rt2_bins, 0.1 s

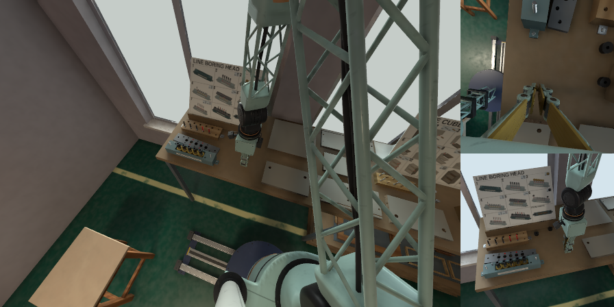R 478 304 40, 0 0 -100, 100 1 0, 7. Base. Camera 46 233 781, 52 18 -84, 33 -94 0

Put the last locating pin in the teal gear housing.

0 128 128 128 128 128 128 255 128 128 128
